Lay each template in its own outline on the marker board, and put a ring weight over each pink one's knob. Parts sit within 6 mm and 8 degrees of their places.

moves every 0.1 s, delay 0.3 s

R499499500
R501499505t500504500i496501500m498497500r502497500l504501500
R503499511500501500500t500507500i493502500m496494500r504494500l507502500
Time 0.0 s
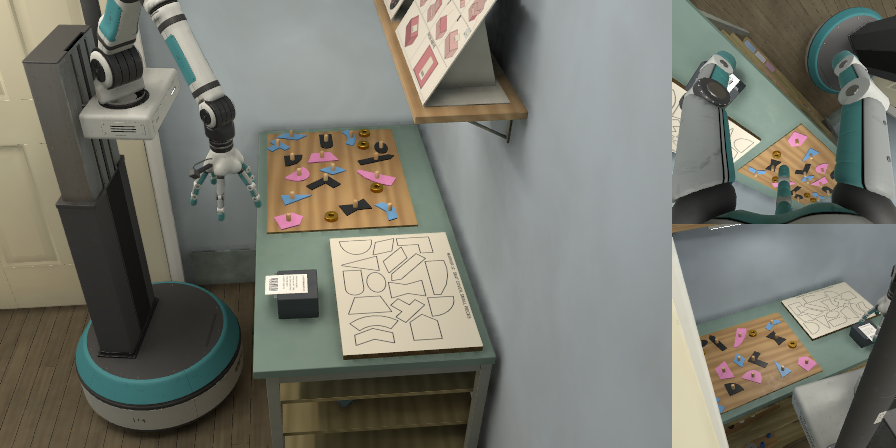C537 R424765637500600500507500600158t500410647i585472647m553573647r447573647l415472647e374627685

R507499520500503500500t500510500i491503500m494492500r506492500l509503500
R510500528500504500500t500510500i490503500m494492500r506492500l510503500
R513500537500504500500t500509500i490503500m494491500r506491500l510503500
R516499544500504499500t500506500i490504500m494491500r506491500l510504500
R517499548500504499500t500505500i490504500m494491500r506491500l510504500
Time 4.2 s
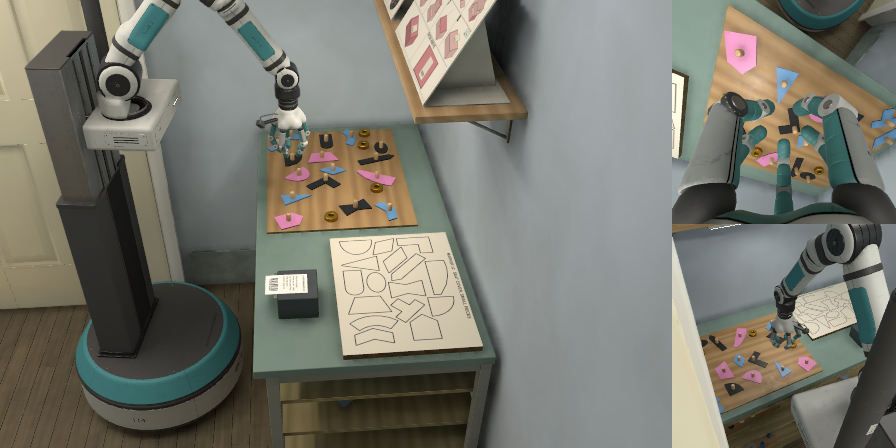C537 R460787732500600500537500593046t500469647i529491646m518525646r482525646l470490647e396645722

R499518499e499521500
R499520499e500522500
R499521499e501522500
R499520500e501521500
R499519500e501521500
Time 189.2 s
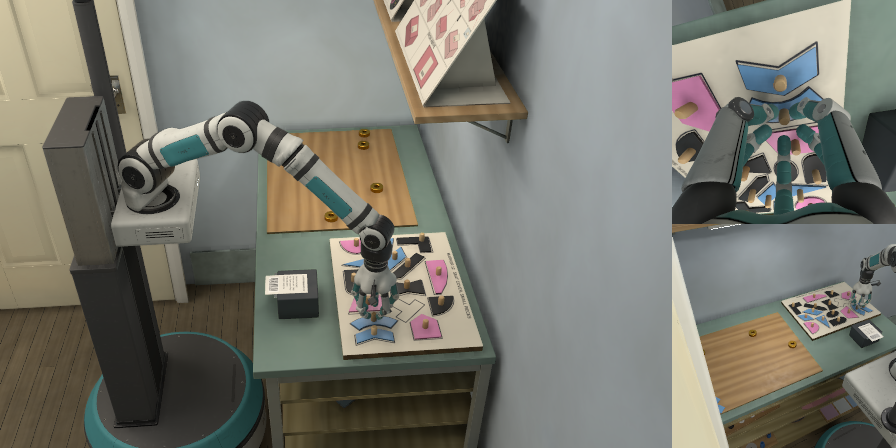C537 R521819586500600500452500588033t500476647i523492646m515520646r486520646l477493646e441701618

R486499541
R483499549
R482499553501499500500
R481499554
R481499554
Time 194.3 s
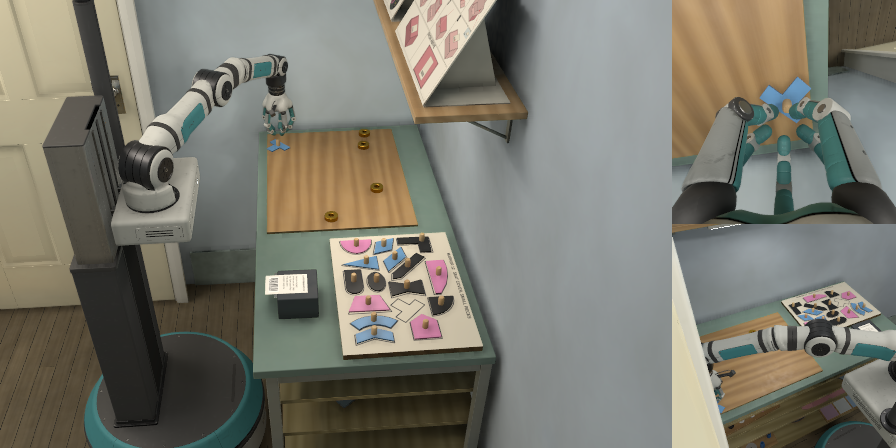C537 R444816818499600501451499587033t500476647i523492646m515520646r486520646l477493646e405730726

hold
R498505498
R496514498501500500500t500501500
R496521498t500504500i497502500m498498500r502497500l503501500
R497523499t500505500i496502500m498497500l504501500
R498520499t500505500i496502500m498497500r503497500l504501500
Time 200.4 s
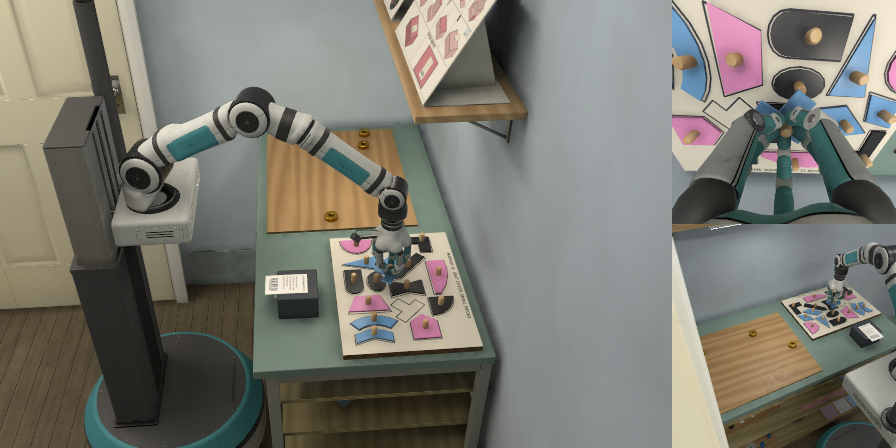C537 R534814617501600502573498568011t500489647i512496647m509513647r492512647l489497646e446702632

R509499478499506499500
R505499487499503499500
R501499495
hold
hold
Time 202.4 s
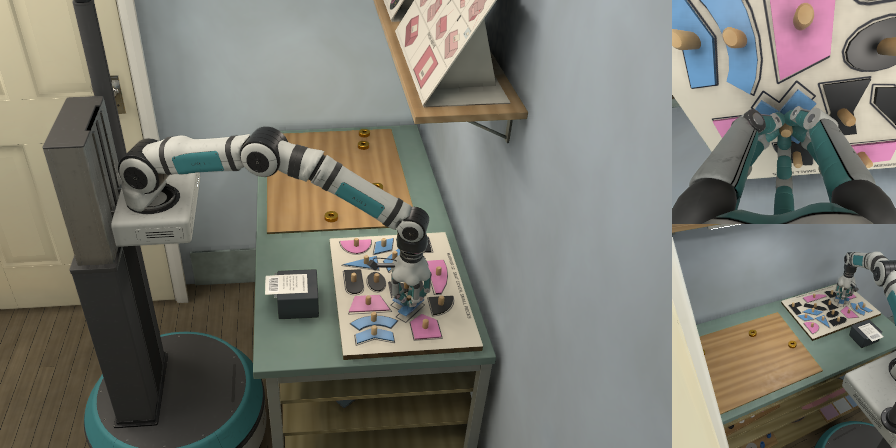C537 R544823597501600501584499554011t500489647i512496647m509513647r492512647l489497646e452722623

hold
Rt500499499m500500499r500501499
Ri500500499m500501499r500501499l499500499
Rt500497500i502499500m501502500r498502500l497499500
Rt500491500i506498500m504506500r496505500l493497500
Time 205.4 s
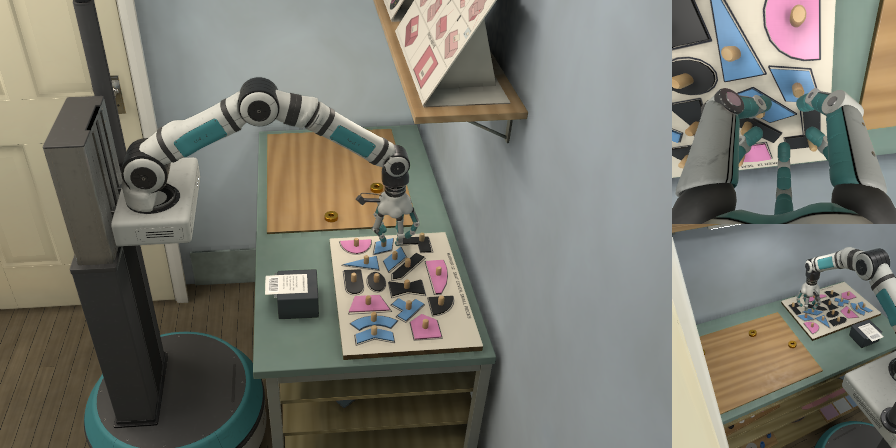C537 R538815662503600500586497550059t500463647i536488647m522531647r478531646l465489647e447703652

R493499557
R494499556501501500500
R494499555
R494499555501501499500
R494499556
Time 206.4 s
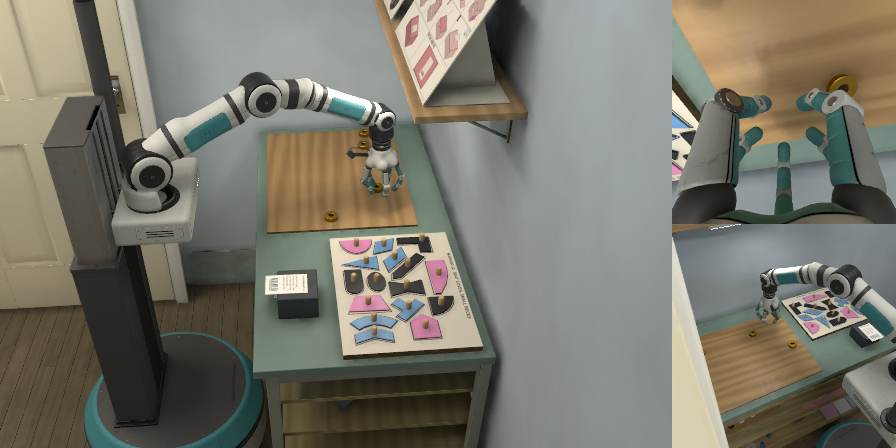C537 R532815724504600501588496547059t500463647i536488647m522531647r478531646l465489647e445713681

R496498524501501499500
R497499514
R498499506
hold
hold
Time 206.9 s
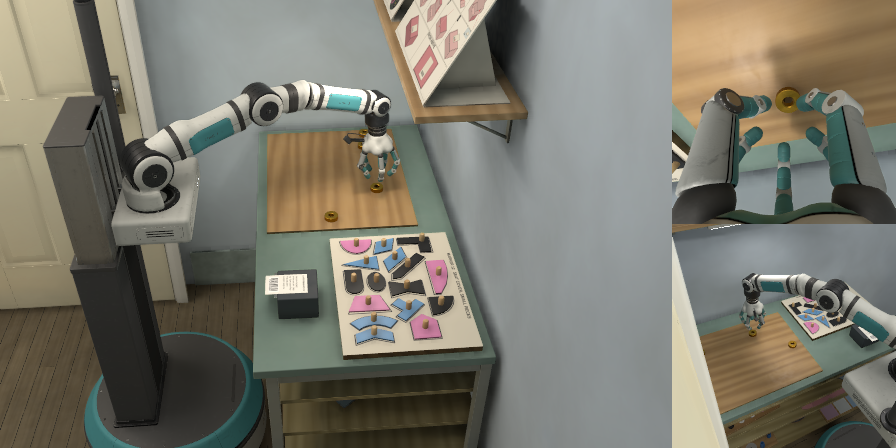C537 R530815744504600500589496545059t500463647i536488647m522531647r478531646l465489647e444725691

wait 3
R499498497
hold
hold
R499499499
hold
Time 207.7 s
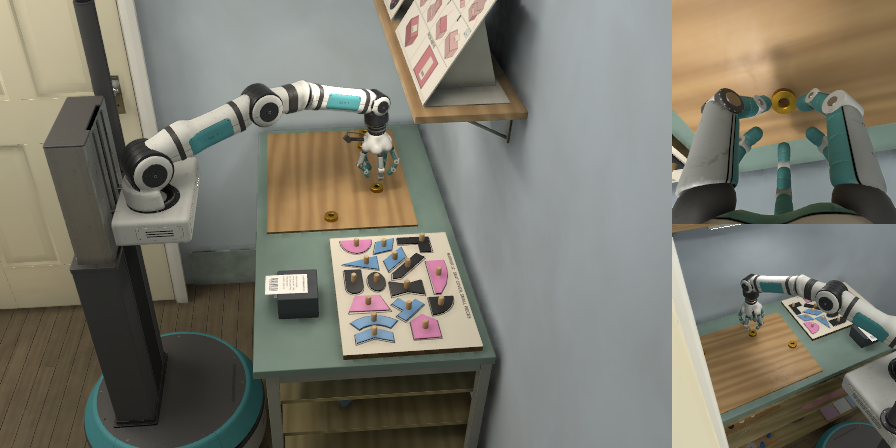C537 R530815745504600501589496545059t500463647i536488647m522531647r478531646l465489647e443726692

hold
B500505500
B500513500
B500523500
B500532501
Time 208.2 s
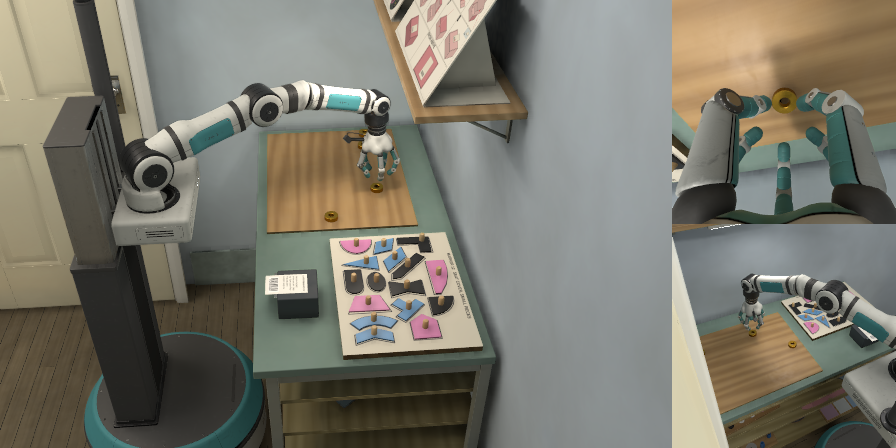C537 R530815745504600501589496545059t500463647i536488647m522531647r478531646l465489647e444726692

B500540501
B500547501
B500553500
B500558500
B500561501
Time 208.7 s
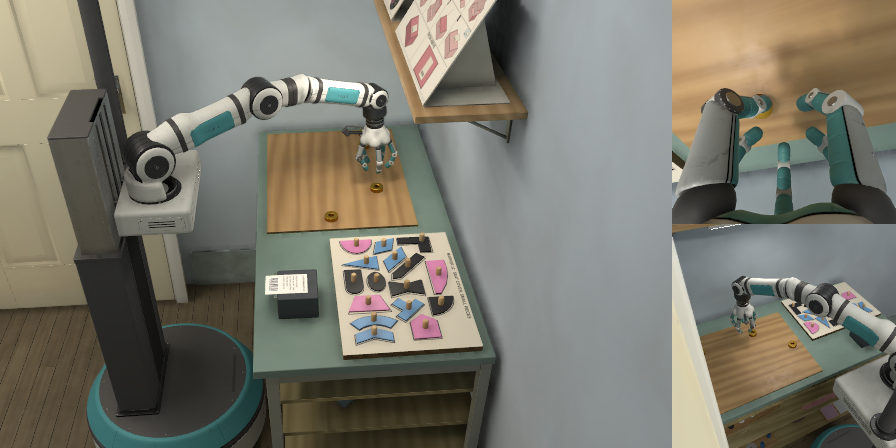C537 R529815758504600501589496545059t500463647i536488647m522531647r478531646l465489647e442726705

B500564501
B500564501
B500563501
B500561501
B500558501
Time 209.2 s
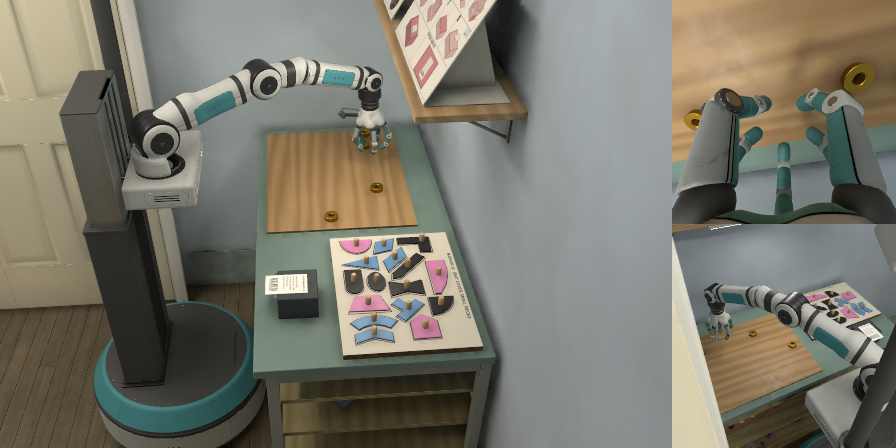C537 R526815790504600501589496545059t500463647i536488647m522531647r478531646l465489647e440726737

B500552501
B500546501
B500539500
B500531500
B500522500
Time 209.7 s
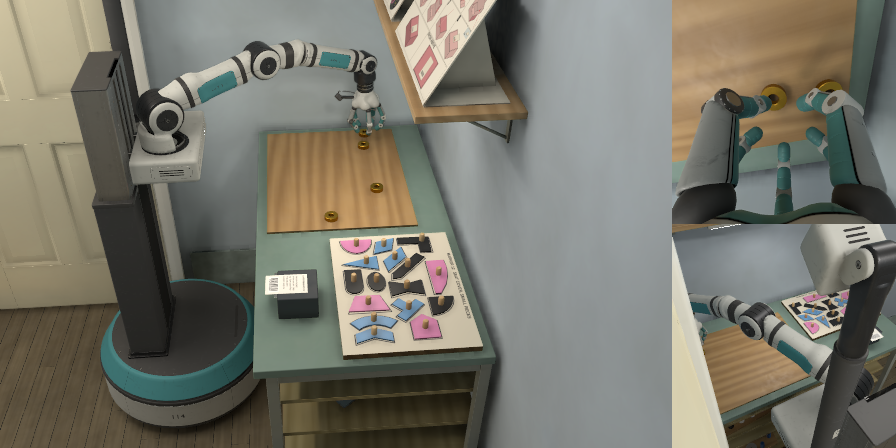C537 R524815822504600501589496546059t500463647i536488647m522531647r478531646l465489647e437726769

B500512500
hold
hold
hold
hold
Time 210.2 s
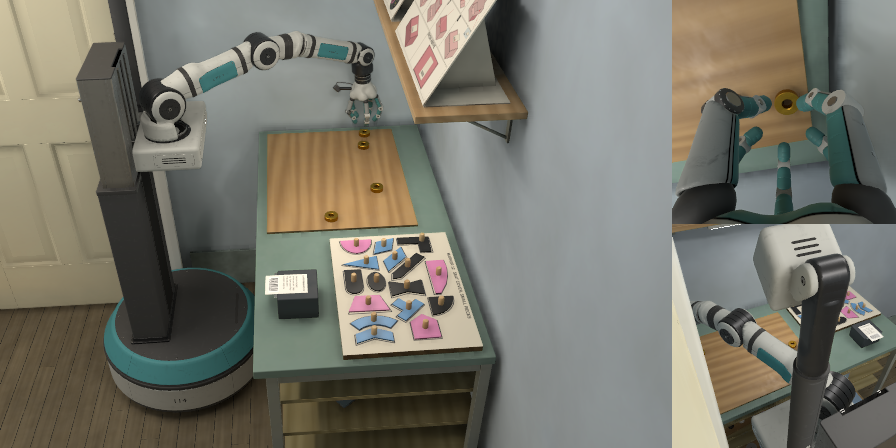C537 R522815837504600501589496546059t500463647i536488647m522531647r478531646l465489647e436726783

hold
hold
hold
hold
hold
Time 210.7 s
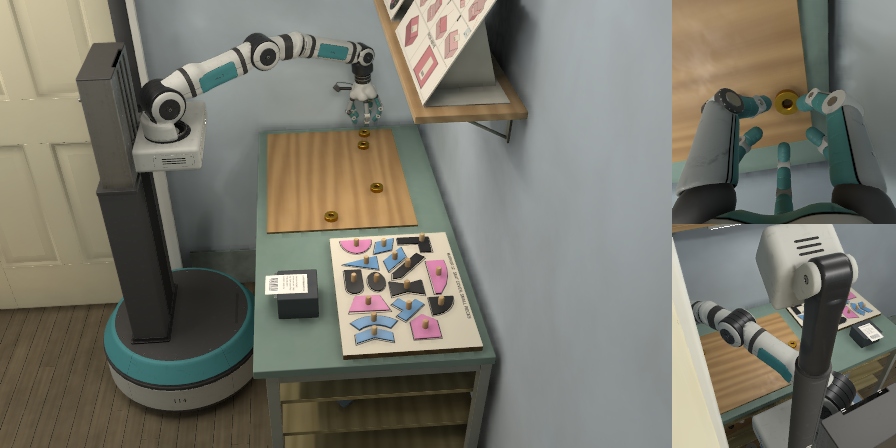C537 R522815837504600501589496546059t500463647i536488647m522531647r478531646l465489647e436726783

hold
R499506500
R500513502
R500521502
R500524502t500502500i498501500m499499500r501499500l502501500
R500524500t500506500i495502500m497496500r503496500l505502500
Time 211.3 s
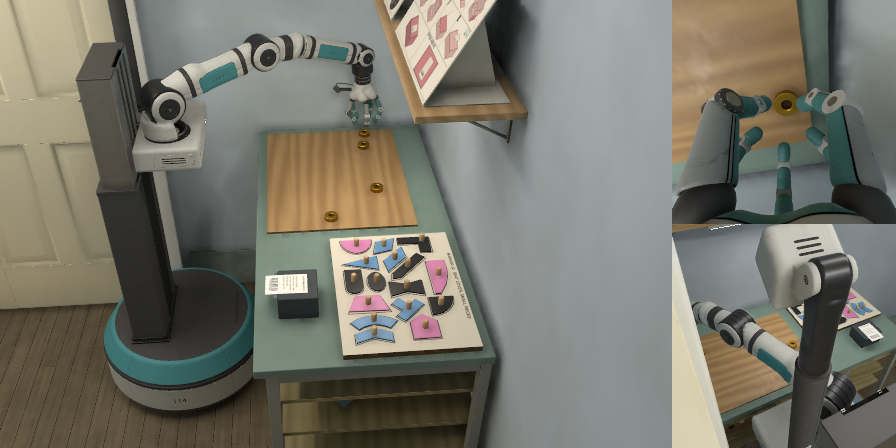C537 R522817837504600501589496546059t500463647i536488647m522531647r478531646l465489647e436727784

R499520499i495502500
R499513499t500505500i494502500m497496500r503496500l505502500
R499507499t500505500i494502500m497496500r503496500l506501500
R499503499t500505500i494502500m497496500r503496500l506501500
Rt500505500i494502500m497496500r503496500l506502500
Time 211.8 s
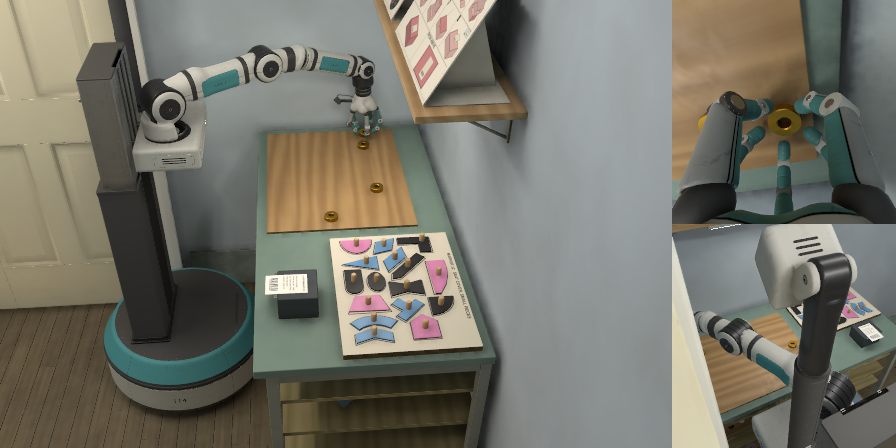C537 R523829838504600501589496546051t500468647i532490647m520527647r480527646l469490647e437737785

Rt500506500i497501500m497496500r503496500l506502500
Rt500501500i499500499m499498500r500499500l501500499
Rt500513493i481506490m489485491r511485491l519506490
Rt500525485i465511477m479471478r520472479l534511477
R498497498t500530480i459513469m475466470r524467471l541513469
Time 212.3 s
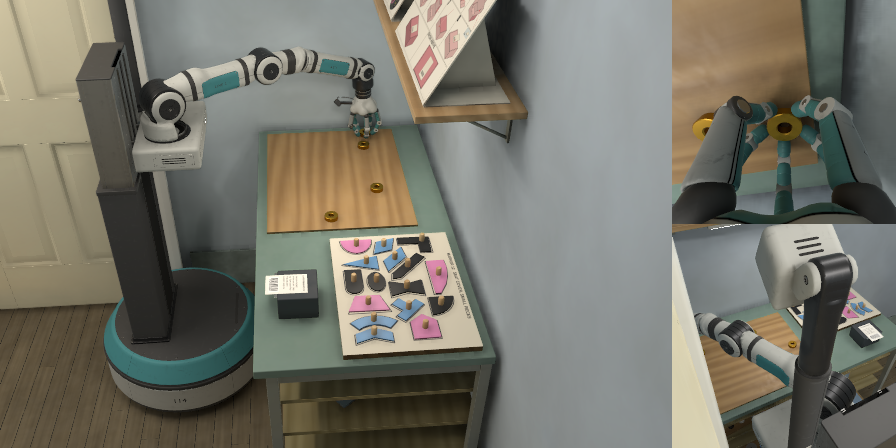C537 R523830839504600501589496546041t500473648i527492648m517524647r483524647l474492648e437739785

R498488498t500524485i466511476m480471477r521472478l534511476
R499477498t500520489i470509482m484475482r519476483l530510481
R499471491t500518491i474507485m486477485r517479486l527510484
R498470482t500516492i476506487m488479487r516481487l524509486
R497475472t500515493i477506488m488480488r515483489l523508487
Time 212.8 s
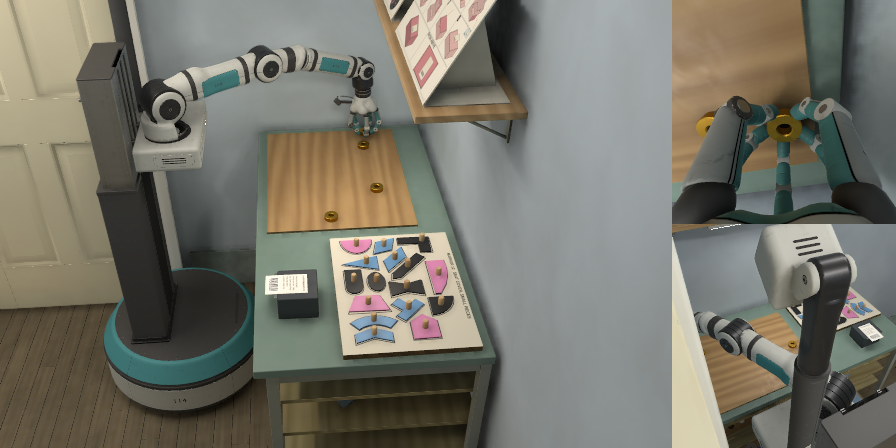C537 R523828838504600501589496546037t500476645i524493646m515523646r483522646l476492646e437737785

R495482463t500514493i479505488m489482489r514484489l521508488
R495490453t500513493i479505489m489482490r513484490l520508489
R495495446t500513494i480505490m489483491r512485491
R495498442l519507490
R495498441i481506490m490484490
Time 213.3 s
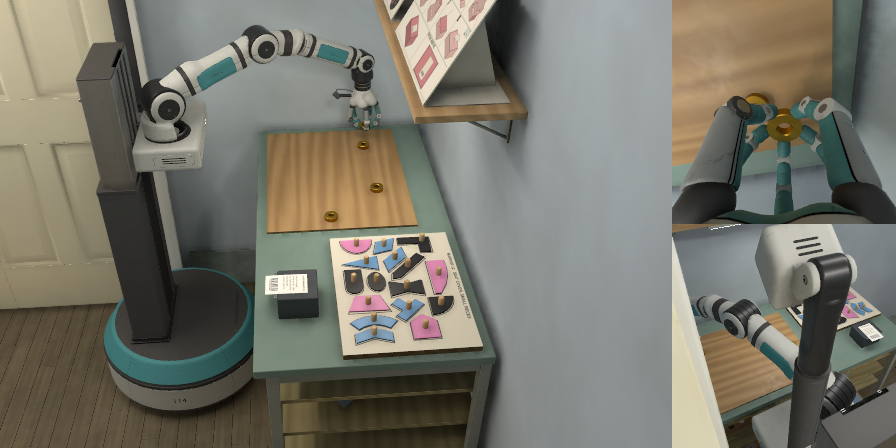C537 R522817825505600501589495546037t500475646i525492646m516522646r484522646l475492646e436718779

R495498442
R495498442t500512494r511486491
R495498442i481505491m490484491l518507491
R495498442
R495499442r511486492
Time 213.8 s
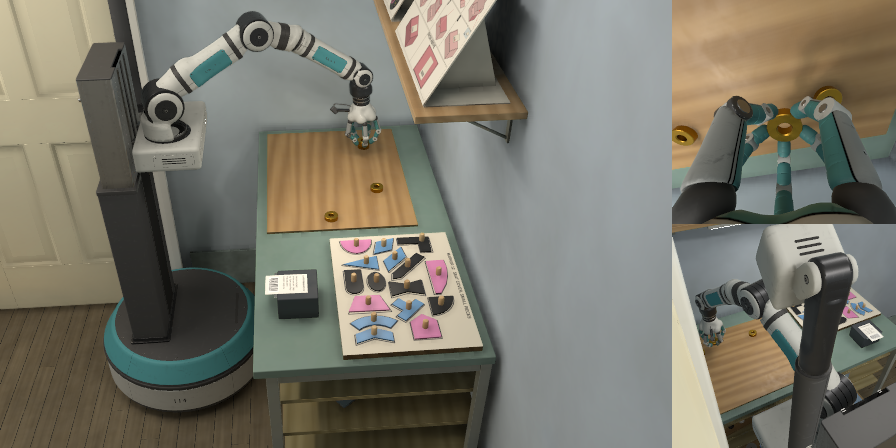C537 R520816794505600501589495546038t500475646i525492647m516522646r484522646l475492646e434702765

R494499442
R495498442
R495498442
R495498442
R495499442
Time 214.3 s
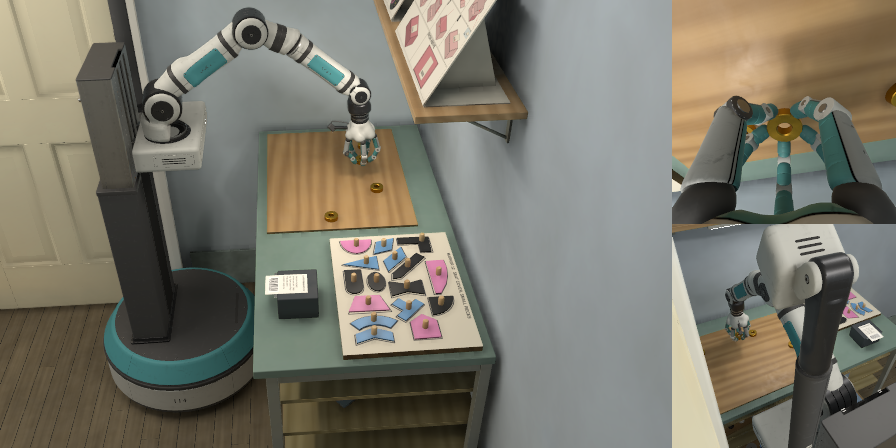C537 R517816763505600501589495546038t500475646i525492647m516522646r484522646l475492647e433694750

R495499442
R495498442
R495498443
R495499443
R495499442
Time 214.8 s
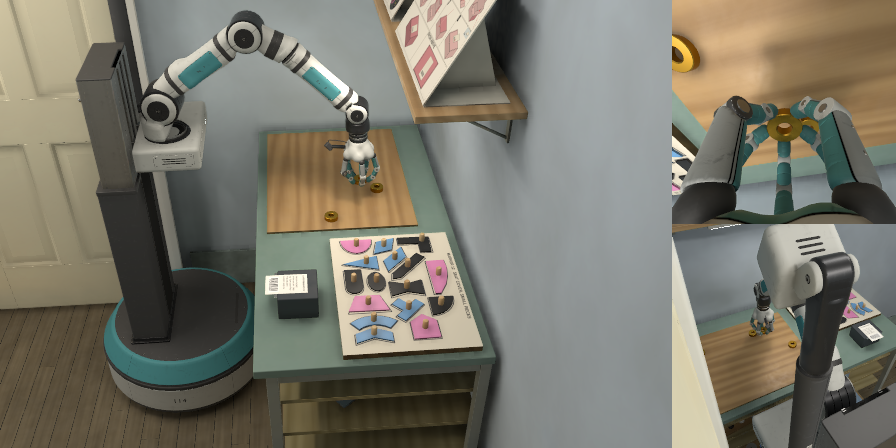C537 R515816732505600501589495546038t500475646i525492647m516522646r484522646l475492647e432691736

R495499442
R495498443
R495499443
R495499443i482506491l518506491
R495499444
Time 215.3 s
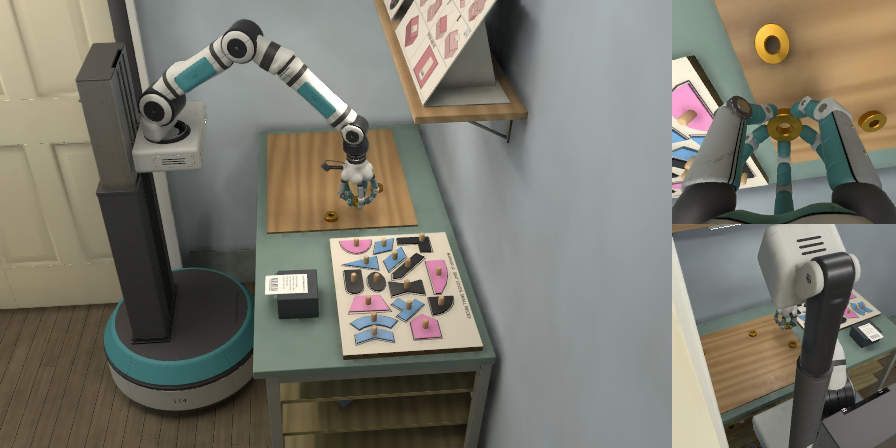C537 R513816701504600501589495546038t500475646i525492647m516522646r484522646l475492647e431692722

R495498451
R496499460
R497503470
R498507479
R498505490
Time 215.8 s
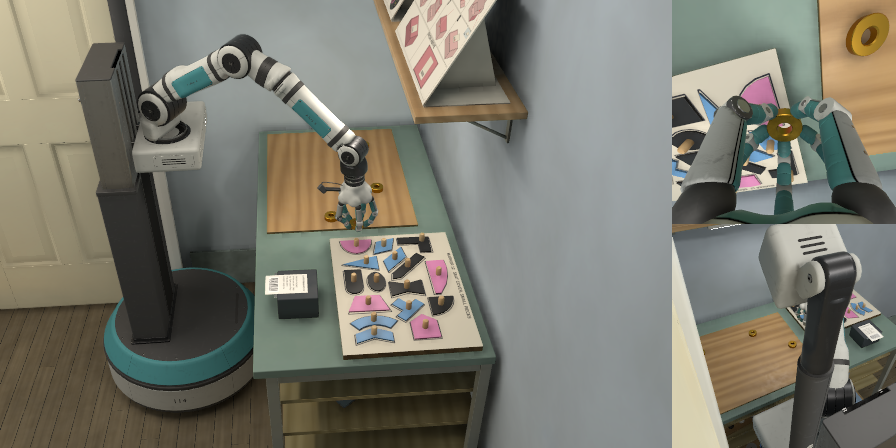C537 R511816673504600502589495546038t500475646i525492647m516522646r484522646l475492647e430697708

R499501497
R499498500
hold
hold
hold
R499498502
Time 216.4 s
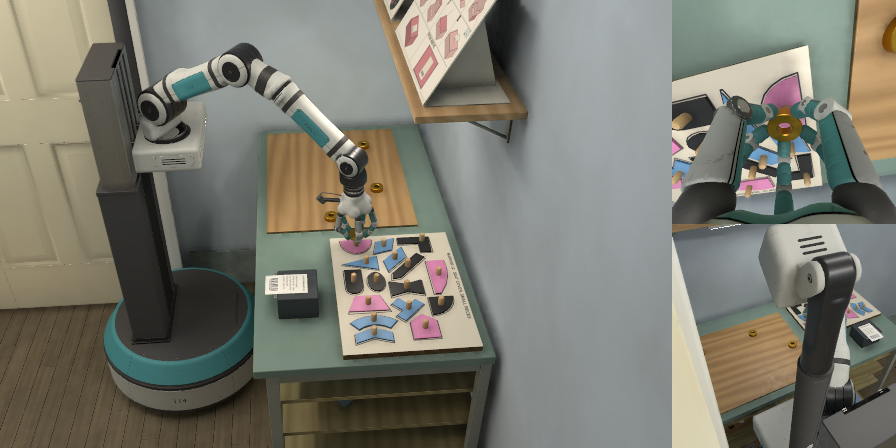C537 R510819665504600501589496546038t500475646i525492647m516522646r484522646l475492647e431701703

R499498503
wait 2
R499499500
hold
R500501500
R501504500
R500508501
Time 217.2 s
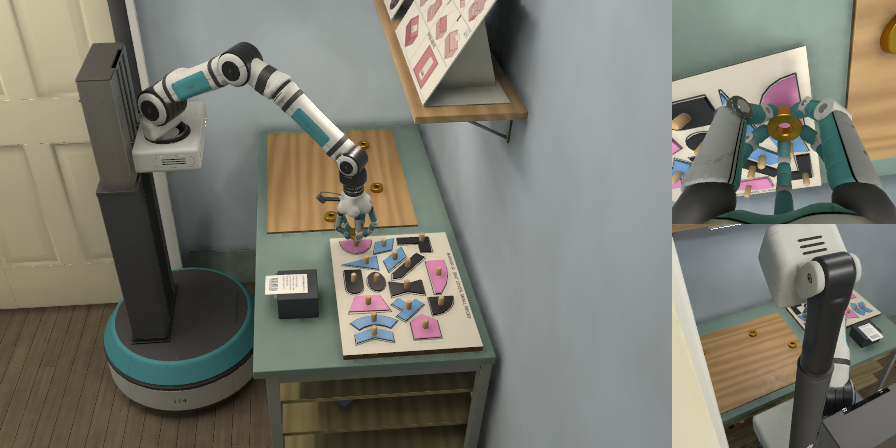C537 R510819666504600501589496546038t500475646i525492647m516522646r484522646l475492647e430701703

R500511501
R499513500
R499512500
R499510500t500506497i490503496m494492496r506493496l509503496
R499506501t500501500i499500500m500499500r500499500l501500500
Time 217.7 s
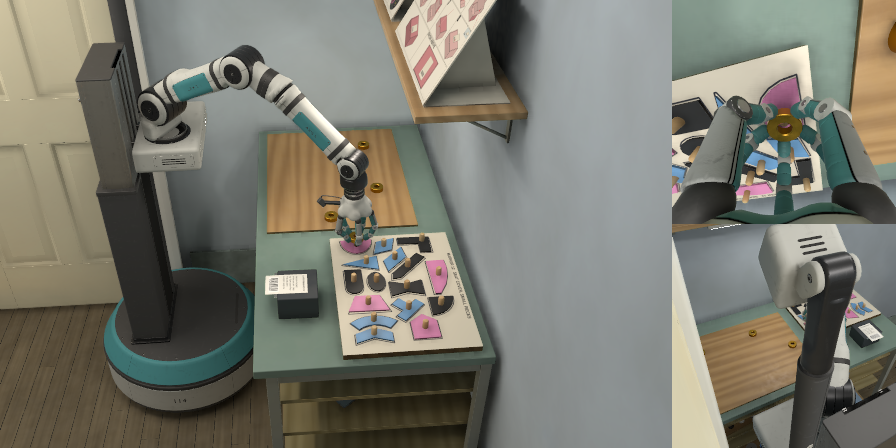C537 R511823666504600501589496546038t500475646i525492647m516522646r484522646l475492647e432703703

R499502501t500499500i501500500m500501500r500501500l499500500
Rm501500500
R499501500t500499500i501500500m500500499r500500499
Rt500499500m501500500r500500499l499500500
Rt500494500i505498500m503504500r497504500l495498500
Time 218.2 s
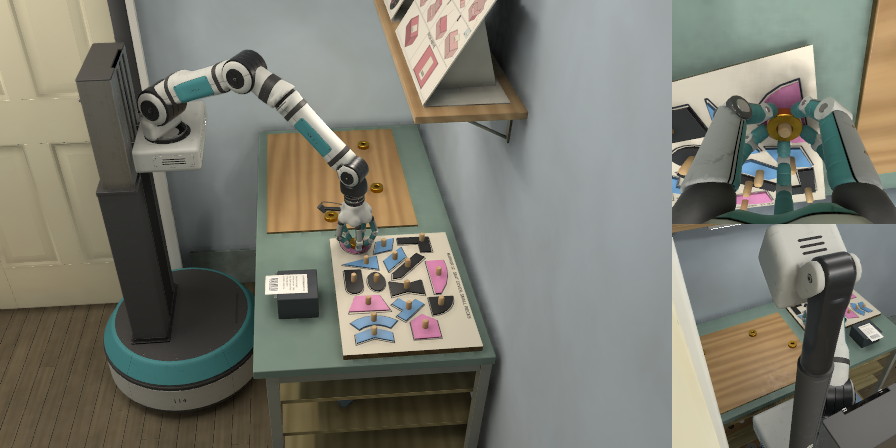C537 R511827666505600501589496546041t500473647i526492647m517524647r483524646l474491647e433706702

Rt500489500i510496500m506508500r494508500l490497499
Rt500487500i513495500m505507500
Rt500488500i512496500m503504500r497504501l495498500
R498499501t500491500m500501500
R498491501t500498500i506498500r500499500
R499482501t500504501i503499500
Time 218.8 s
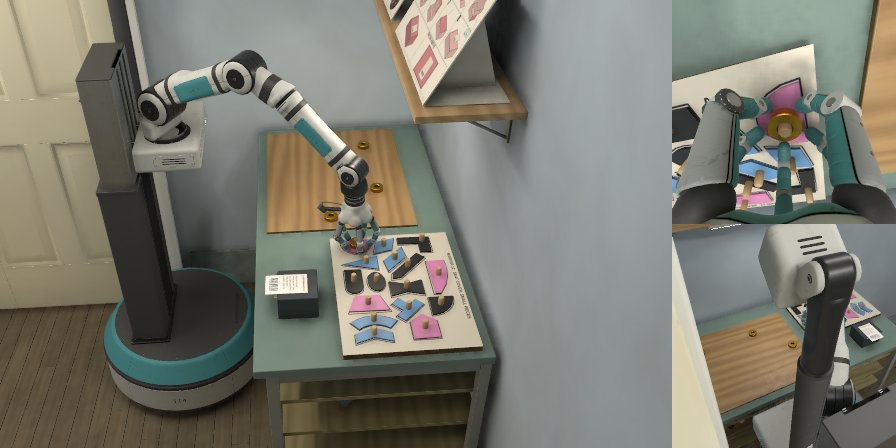C537 R511827665504600501589496546059t500463646i535489646m522530646r478531646l465489646e433706702

R499476500i497501500
R499476501i495502500
R500479507500501500500t500502500
R500485516
R501491526500502501500
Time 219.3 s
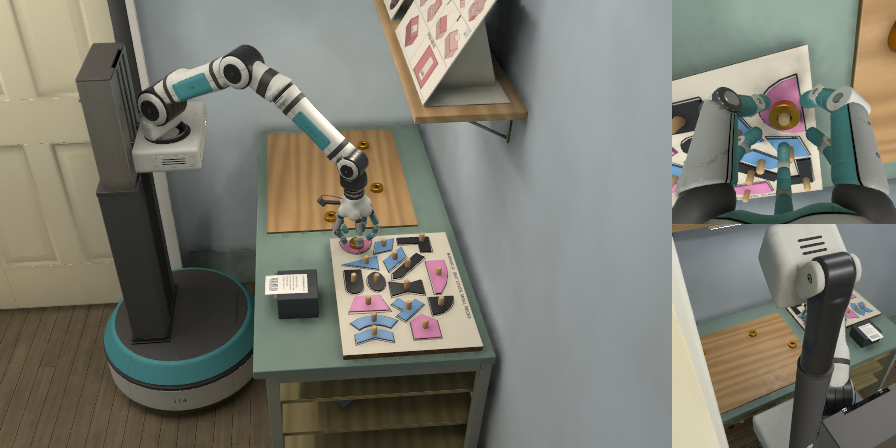C537 R511820666505600501589496546060t500461647i540487646m522531646r478530646l464488647e431703703

R502497535500503501500
R503499544500503500500
R503499551500503500500
R503498554500503500500
R502499554500503500500
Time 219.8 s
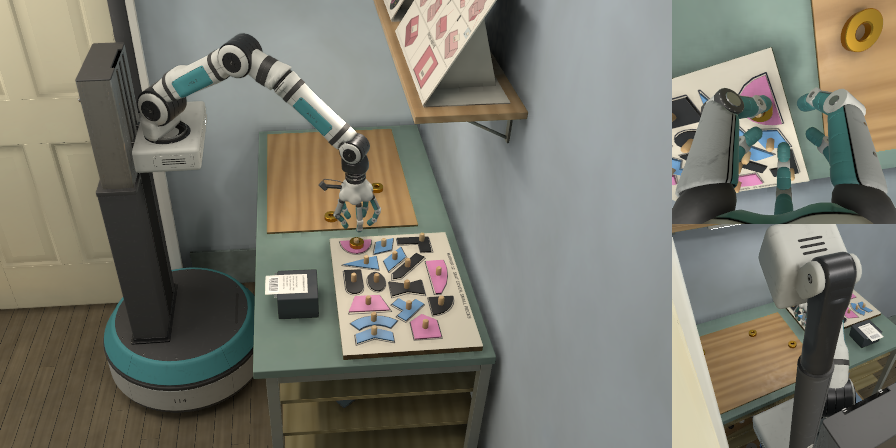C537 R512815678504600501591496542059t500463647i536488646m522531646r478530646l464488647e430697709

R503499553500503501500
R503499553501503501500
R503499554501503500500
R502499554501503500500
R503499553500503500500
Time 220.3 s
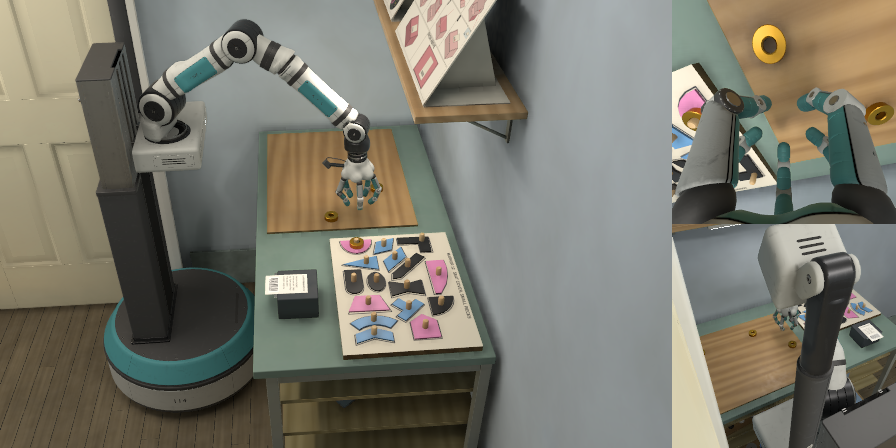C537 R514815707503600500593497537059t500463647i536488646m522531646r478530646l464488647e431692722

R504499553500503500500
R503499553501503501500
R503499553501503501500
R503499553501503500500
R503499553500503500500
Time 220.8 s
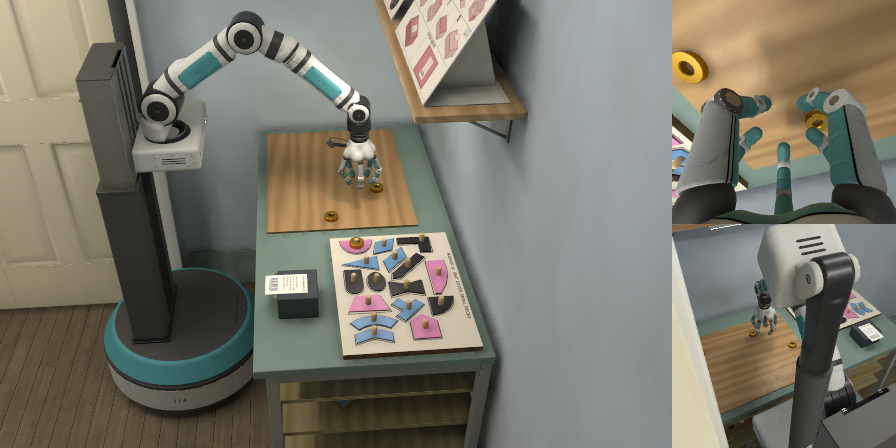C537 R516815736503600500595498532059t500463647i536488646m522531646r478530646l464488647e432691735

R503499552500503500500
R503499553501502500500
R503499553501502500500
R503500552501503500500
R503499552500503500500
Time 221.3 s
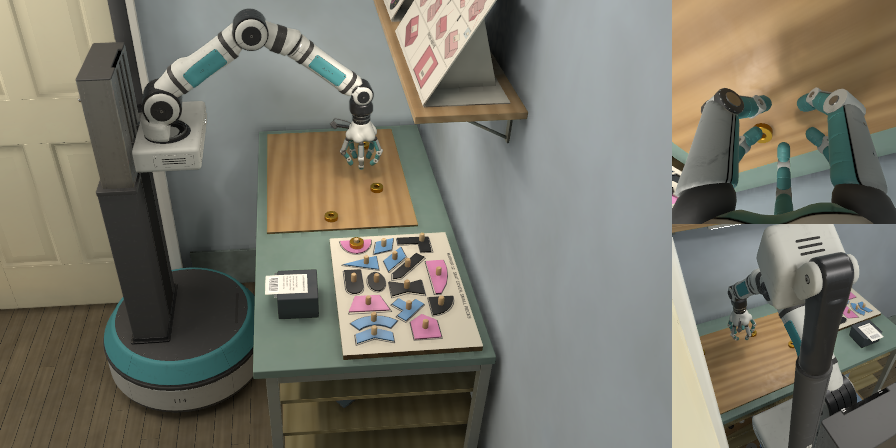C537 R518815765502600500597498526059t500463647i536488646m522531646r478530646l464488647e433694749

R503499552500503501500
R503499553501503501500
R503499551501503500500
R502499545501503500500
R501499537500503500500
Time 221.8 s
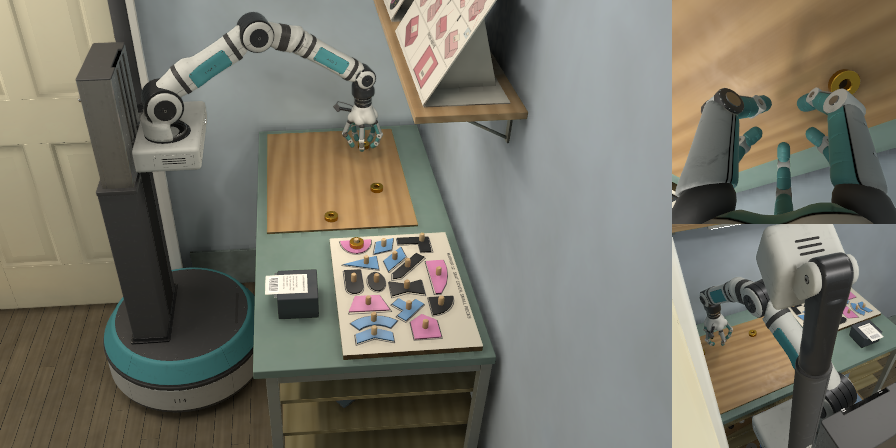C537 R520815794500600499598500521059t500463647i536488646m522531646r478530646l464488647e435702762

R501502527
R501505519501501500500
R500504509501501500500
hold
hold
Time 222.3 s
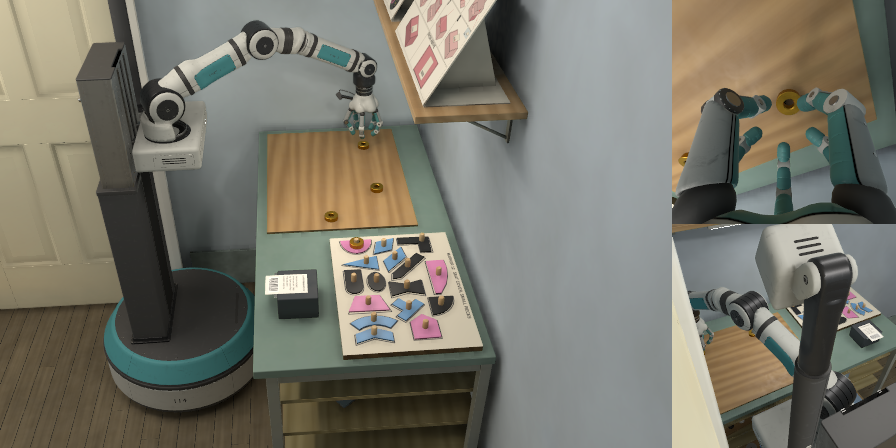C537 R521816815500600499599500516059t500463647i536488646m522531646r478530646l464488647e436712773

hold
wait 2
R499499498
R499499497
hold
hold
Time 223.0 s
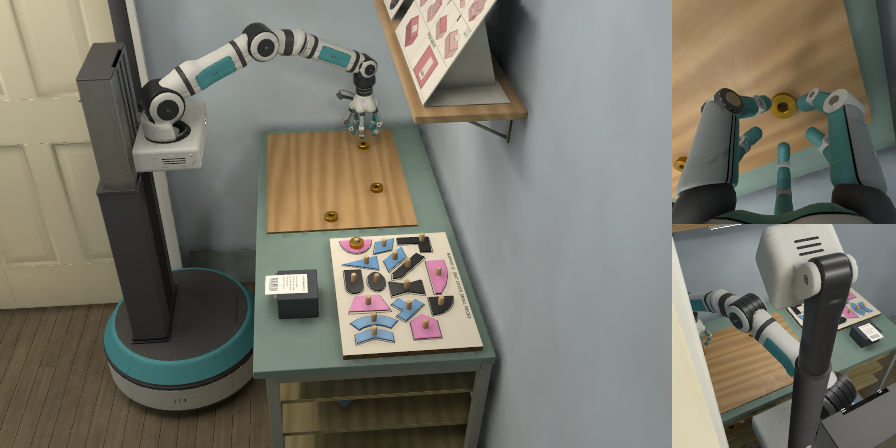C537 R521817816500600500599500516059t500463647i536488646m522531646r478530646l464488647e437714774

R499499499
hold
R499502499
R499508499
R499515499
R499520499
R499521499t500504500i498501500m498497500r502498500l504501500
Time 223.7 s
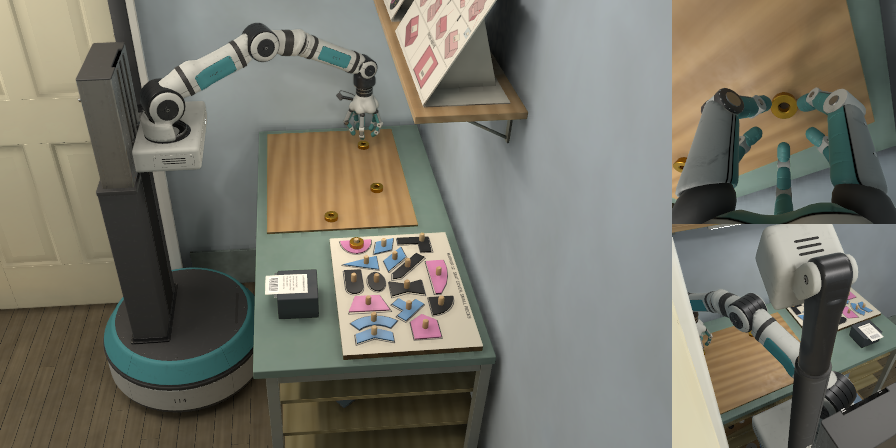C537 R521818816500600500599500516059t500463647i536488646m522531646r478530646l464488647e437715774

R499519499t500505500i496501500m498496500r503497500l505502500
R500513499t500505500m498496500l505502500
R499509499t500505500i496501500m497496500r502497500l505502500
R499504499t500505500i496501500m497496500r502497500l505502500
Rt500505500m497496500r502497500l505502500
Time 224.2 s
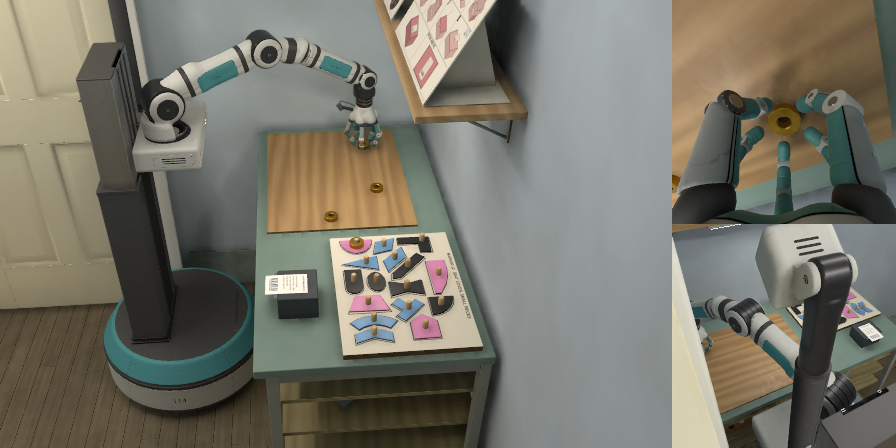C537 R521829816500600500599500516053t500466647i534489646m520528647r480528646l468489647e439720775

Rt500505500i496501501m497496500r502497501l505502500
Rt500506500i496501501m497496500r502497501l505502500
Rt500500499i496501500m500500499r503496500l501500500
Ri494502499m500500499r503495499
Rt500502499i499501499m499498499r501499499l503500499
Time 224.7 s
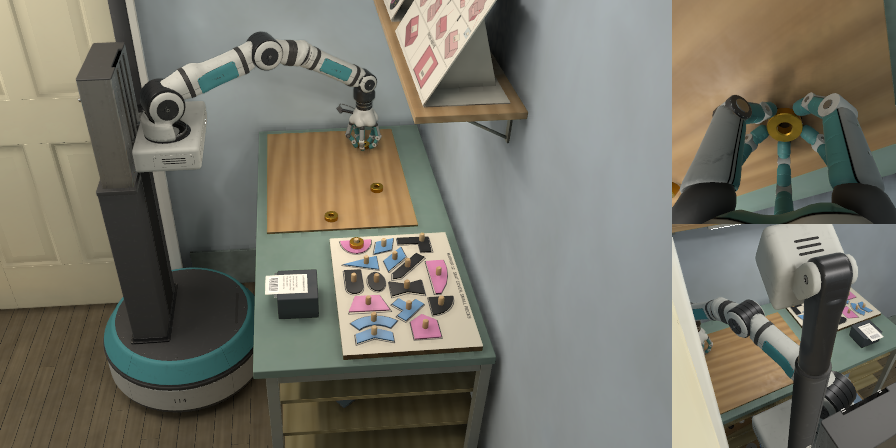C537 R521831816500600500599500516042t500473647i529490647m517524647r482525647l474492647e439722775

Rt500515494i483506492m488484492r510486492l519506491
Rt500524488i471510483m481474483r518476483l531510481
Rt500523488i471509483r518475483
R499497499t500520490i475508485m484478485r515478485l526508484
R499492499t500517491i477507487m485480487r513480487l524507486
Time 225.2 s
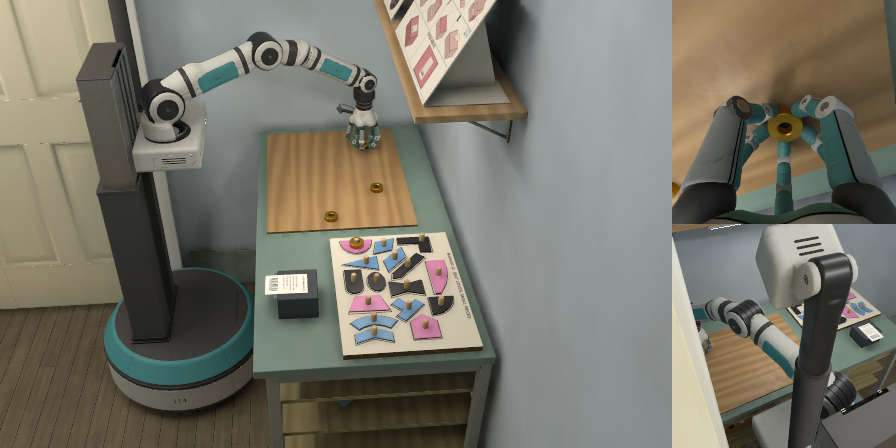C537 R521831816500600500599500516038t500475646i526491646m517523646r484522646l476493647e439722775

R499483499t500516493i479507489m486481489r512481489l523506488
R499476495i480507489m486482489r512482489l521506488
R499471488t500515493i481507490m487483490r511483490l521506489
R497474478l520506489
R496479469t500514493i482506491r511484491
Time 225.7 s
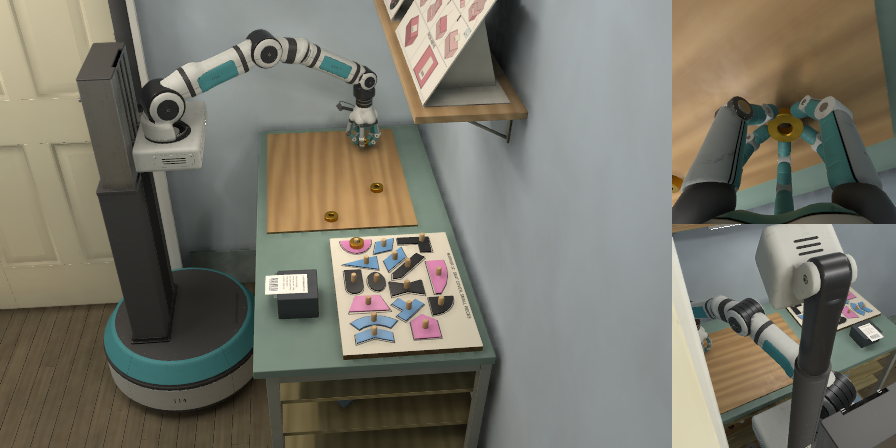C537 R521827816500600500599500516037t500475646i525491646m517522646r485522646l476493647e439720775

R496487459m488484491r510484491l520505490
R495493451l519505490
R494497445
R494498444
R495498444
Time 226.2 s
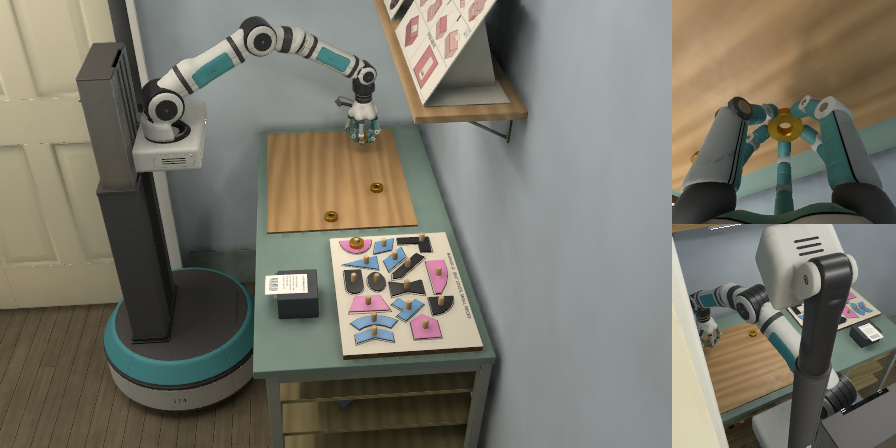C537 R520817800500600500599500516037t500475647i526492646m517523646r484522646l476493647e436707768

R495499444
R494499444
R494498444
R494498444
R495498444
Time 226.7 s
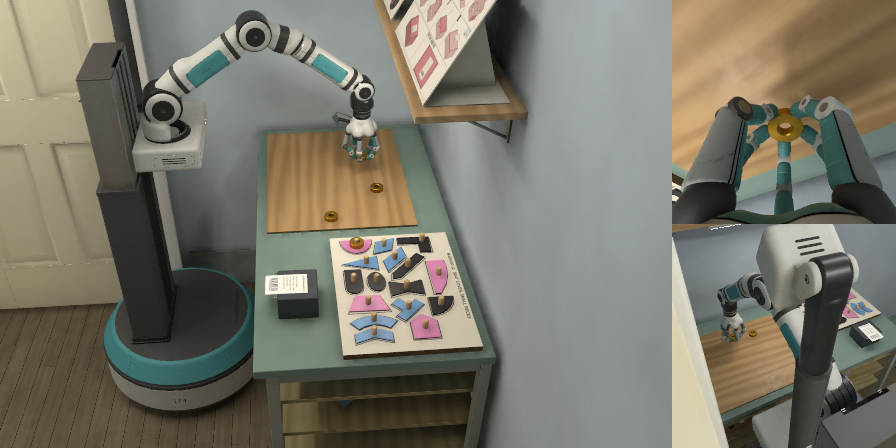C537 R517817771500600500599500516037t500475647i526492646m517523646r484522646l476493647e435697754

R494499444
R494499444
R495498445
R495498445
R494499444
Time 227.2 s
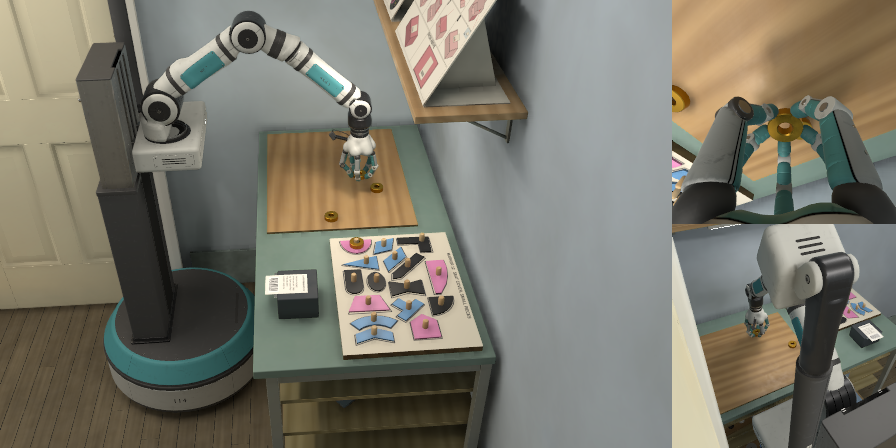C537 R515817741500600500599500516037t500475647i526492646m517523646r484522646l476493647e433693740

R494499444
R494499445
R494499445
R495499449
R496498456
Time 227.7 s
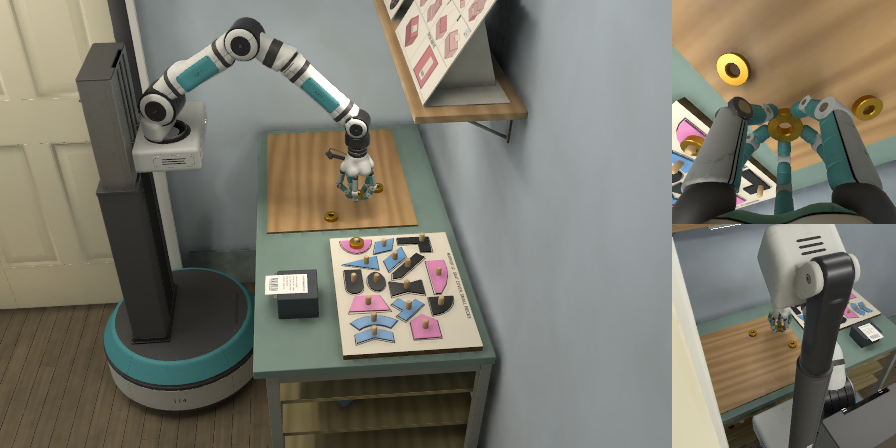C537 R512816711500600500599500516037t500475647i526492646m517523646r484522646l476493647e432692726

R496498466
R497498475
R498499485
hold
R499498499
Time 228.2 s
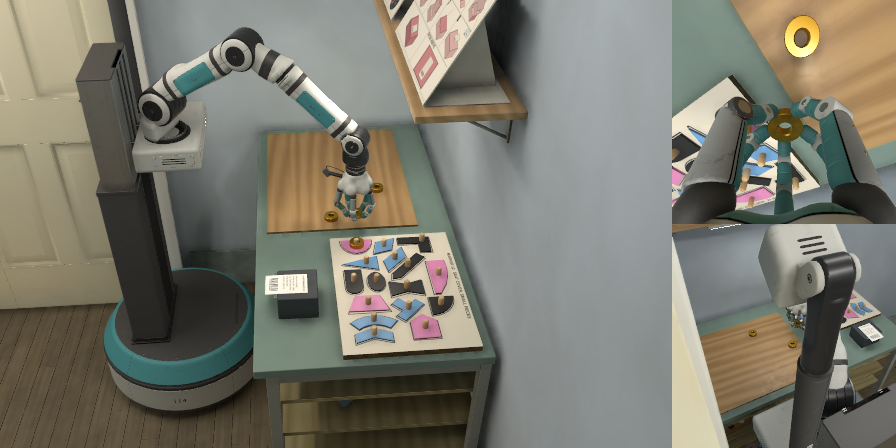C537 R510817687500600501599500516037t500475647i526492646m517523646r484522646l476493647e431695715

hold
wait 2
R499499501
R499499502
hold
hold
